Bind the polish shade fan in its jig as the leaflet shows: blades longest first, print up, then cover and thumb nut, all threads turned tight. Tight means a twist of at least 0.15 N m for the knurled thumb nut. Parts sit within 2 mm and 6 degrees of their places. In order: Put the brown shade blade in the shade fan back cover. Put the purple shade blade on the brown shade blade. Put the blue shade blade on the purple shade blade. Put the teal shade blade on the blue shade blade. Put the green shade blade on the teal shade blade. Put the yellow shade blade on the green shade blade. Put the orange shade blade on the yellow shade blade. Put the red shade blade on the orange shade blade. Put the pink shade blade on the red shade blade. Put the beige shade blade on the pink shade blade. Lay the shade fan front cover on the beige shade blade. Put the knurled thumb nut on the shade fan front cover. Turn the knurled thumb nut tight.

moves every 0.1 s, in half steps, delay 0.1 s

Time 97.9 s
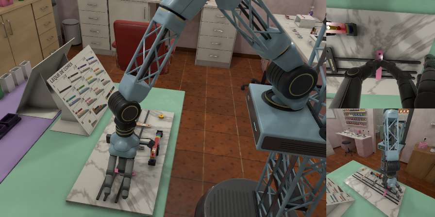C534 R479680422500600500485500401000t500489676i530616664m500507678r470615664e538516455

Ri500492505r500492505
R502498501i500492505r500492505
R502490501i500492505r500492505
R502470501500504500500i500492504r500492505
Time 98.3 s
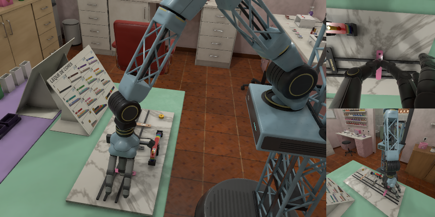C534 R479679422500600500485500401000t500489676i530605672m500507678r470605672e539515455

R504448505500508500500r500493504
R510432511500518500500i500496502r500496502
R517430518498530499500i500495502e552452504
R523438524498544499500r500499500e553454498
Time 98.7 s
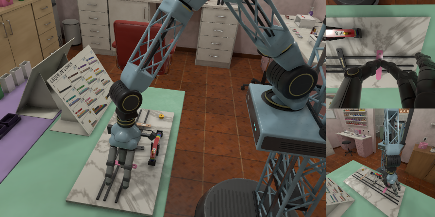C534 R481667424500600500473500404000t500489676i530598675m500507678r470598675e547507456

R532456532501556498500r500498500e550460496
R537476539501566498500r500498501e541468495
R541492544501572498500r500497501e536476492
R543498545498576499500e532478489
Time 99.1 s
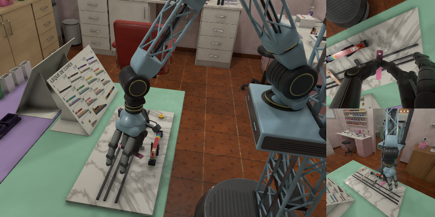C534 R487661431500600500439500421000t500489676i530595676m500507678r470596676e554502456

R543500545498576499500e531480488
R543500545501576498500e528482489
R541500544501576498500e528484489
R540500541501572498500
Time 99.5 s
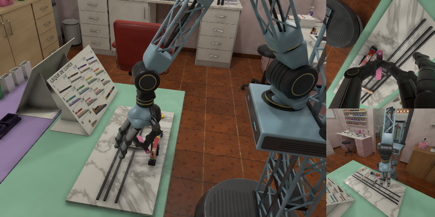C534 R495661440500600500407500464000t500489676i530595676m500507678r470594676e561497454

R536500537500564500500
R530502531500554500500
R521502523500540500500
R514500516501526498500
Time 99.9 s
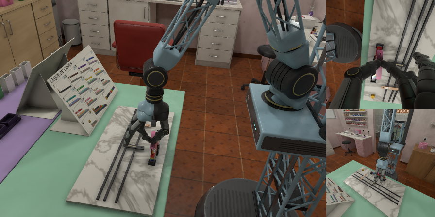C534 R502661447500600500400500506000t500489676i530595676m500507678r470594676e565495453

R508500510501514498500
hold
hold
hold
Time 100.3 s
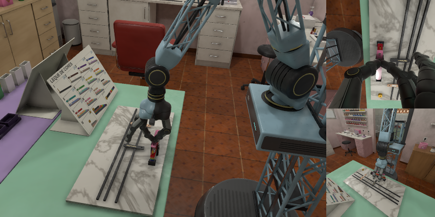C534 R504661448500600500401500515000t500489676i530595676m500507678r470594676e566494452

hold
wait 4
R499506494
R497512489
R496514488
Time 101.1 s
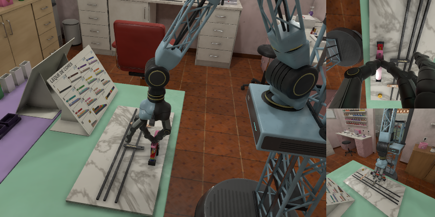C534 R503662448500600500401500515000t500489676i530595676m500507678r470594676e566494452

R498512492499500502500
R500512496
R501512498
R499510497
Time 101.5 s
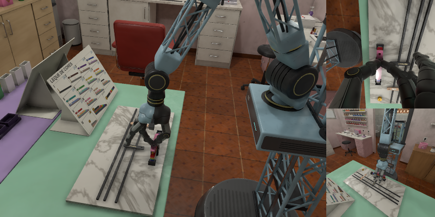C534 R503665446500600500401500515000t500489676i530595676m500507678r470594676e563496450

R499506497
R500506500
R500510500
R500514500
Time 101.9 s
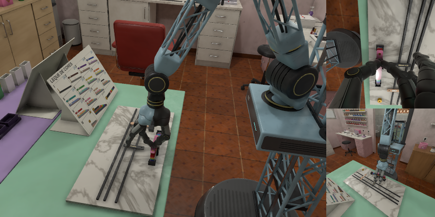C534 R503666446500600500401500515000t500489676i530595676m500507678r470594676e562497450

R500516500
R502518501
R502518501m500471483r500501500
R500512500t500512494i500508496m500479489r500508496
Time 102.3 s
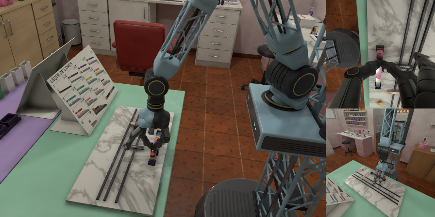C534 R503670446500600500401500515000t500489676i530595676m500507678r470594676e559499450

R500504500t500501498i500520489m500496496r500517491
R500502500t500493500i500522487m500508499r500522487
Rt500493500i500519487m500509500r500521485
Ri500513490r500514489
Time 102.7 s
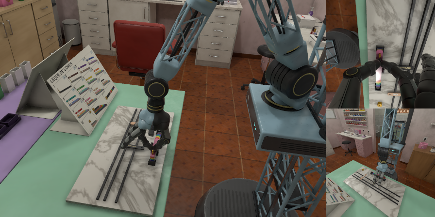C534 R503671446500600500401500515001t500487675i530615665m500511677r470614666e559499450

Rt500494501r500508493
Rt500497501
R500494500t500499500m500501500
R500484500
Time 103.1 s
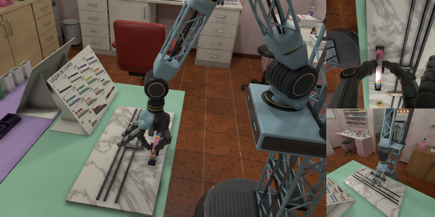C534 R503671446500600500401500515012t500481676i530625657m500516678r470624657e559499450

R501470503
R500458504500496500500
R497462512500488500500
R494476525500478500500
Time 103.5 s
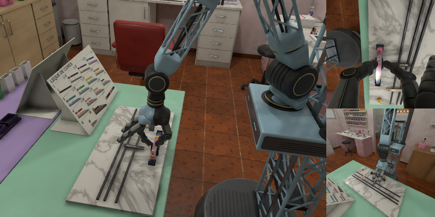C534 R503664447499600500401500512012t500481675i530625657m500516678r470625657e564496452

R490492543501464498500
R485498559501450498500
R482500571500440500500
R481500580500432500500
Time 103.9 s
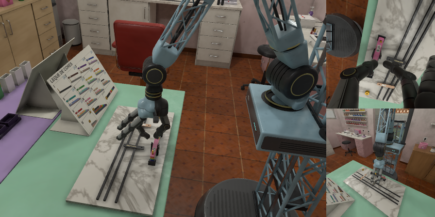C534 R500663457500600500402500479012t500481675i530625657m500516678r470625657e562495461

R481500584502426501500
R480500586502424501500
R480500586500426500500
R479500588500424500500
